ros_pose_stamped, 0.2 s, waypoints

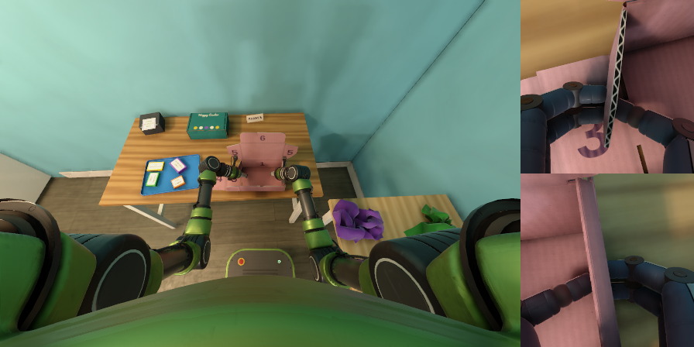R 564 -134 12, 48 -19 -85, -9 -98 17, 3, tips 0 -19 124, 12 1 127, -12 1 127. L 568 118 8, 45 -16 -88, -34 -94 0, 0, tips 0 7 128, 12 -7 129, -12 -8 129. Base. Head 0 61. Camera 94 0 848, 49 0 -87, 0 -100 0
right_pose: {position: {x: 0.5637, y: -0.1340, z: 0.0115}, orientation: {x: 0.962, y: -0.021, z: 0.254, w: 0.095}}
right_gripper: {position: 0.0031}
right_thumb: {thumb_x: 0.0000, thumb_y: -0.0189, thumb_z: 0.1244}
right_index: {index_x: 0.0115, index_y: 0.0014, index_z: 0.1269}
right_middle: {middle_x: -0.0115, middle_y: 0.0012, middle_z: 0.1269}
left_pose: {position: {x: 0.5679, y: 0.1184, z: 0.0083}, orientation: {x: 0.955, y: -0.166, z: 0.243, w: 0.043}}
left_gripper: {position: 0.0000}
left_thumb: {thumb_x: 0.0000, thumb_y: 0.0071, thumb_z: 0.1282}
left_index: {index_x: 0.0115, index_y: -0.0075, index_z: 0.1292}
left_middle: {middle_x: -0.0115, middle_y: -0.0081, middle_z: 0.1290}
base: {forward: 0.0000, left: 0.0000, turn_left: 0.000}
head: {pan: 0.000, tilt: 1.060}

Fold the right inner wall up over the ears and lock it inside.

right_pose: {position: {x: 0.5650, y: -0.1358, z: -0.0036}, orientation: {x: 0.961, y: -0.021, z: 0.258, w: 0.096}}
right_gripper: {position: 0.0000}
right_thumb: {thumb_x: 0.0000, thumb_y: -0.0085, thumb_z: 0.1200}
right_index: {index_x: 0.0115, index_y: -0.0054, index_z: 0.1236}
right_middle: {middle_x: -0.0115, middle_y: -0.0059, middle_z: 0.1236}
left_pose: {position: {x: 0.5669, y: 0.1185, z: 0.0013}, orientation: {x: 0.956, y: -0.165, z: 0.239, w: 0.046}}
left_thumb: {thumb_x: 0.0000, thumb_y: -0.0012, thumb_z: 0.1233}
left_index: {index_x: 0.0115, index_y: 0.0004, index_z: 0.1245}
left_middle: {middle_x: -0.0115, middle_y: -0.0020, middle_z: 0.1277}
head: {pan: -0.003, tilt: 1.060}
